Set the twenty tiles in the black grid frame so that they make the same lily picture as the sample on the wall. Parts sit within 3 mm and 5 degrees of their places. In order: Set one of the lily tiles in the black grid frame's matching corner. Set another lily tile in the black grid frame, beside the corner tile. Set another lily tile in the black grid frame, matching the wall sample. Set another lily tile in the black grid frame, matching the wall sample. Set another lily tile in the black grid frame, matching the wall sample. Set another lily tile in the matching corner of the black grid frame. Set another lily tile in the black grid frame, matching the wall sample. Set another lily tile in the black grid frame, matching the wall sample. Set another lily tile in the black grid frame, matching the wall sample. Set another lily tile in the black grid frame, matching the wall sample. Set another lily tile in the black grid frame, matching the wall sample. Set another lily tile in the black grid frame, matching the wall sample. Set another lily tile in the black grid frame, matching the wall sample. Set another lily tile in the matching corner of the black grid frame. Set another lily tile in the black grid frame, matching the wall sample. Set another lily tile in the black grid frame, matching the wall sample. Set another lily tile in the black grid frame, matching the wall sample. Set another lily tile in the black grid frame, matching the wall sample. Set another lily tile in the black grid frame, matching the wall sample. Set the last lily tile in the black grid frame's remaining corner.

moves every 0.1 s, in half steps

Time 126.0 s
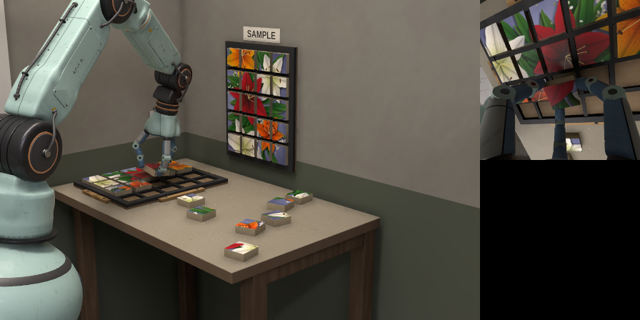C514 R440619694478598501597522494056t500464647i530518646m468518647e425508627

hold
Ri493496499m507494498
hold
hold
R500512500500504500500
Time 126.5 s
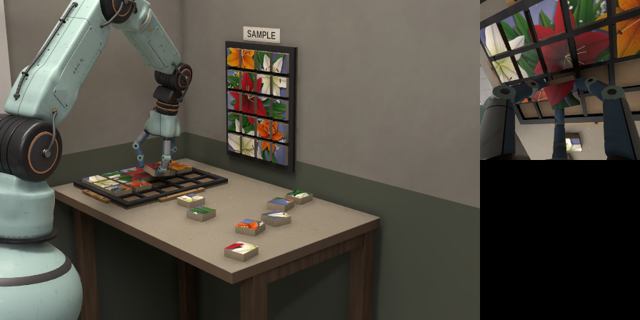C514 R440620694478598502597522494056t500464647i530518647m468518647e425508627

R500524500498506499500
R500526500
R499522502
R500516500
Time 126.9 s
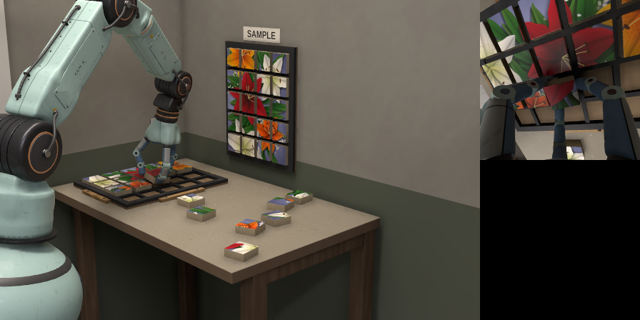C514 R440625694478598501597522492056t500464647i530518647m468518647e426510629

R501508498
R505504498
R509504500
R504506500500500491500
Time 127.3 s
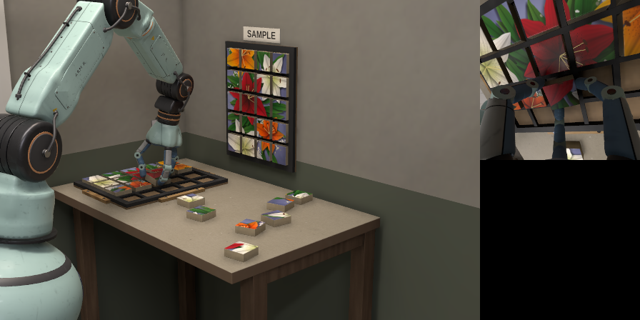C514 R441626694478598501597522492055t500464647i530517647m468517647e426511630

R499508502499500484500t500506499i495497499m505497499
R497506501499500488500t500503499i500499500m501500500
Rt500500499i503501500m498502500
Rt500498499i505502500m497502500
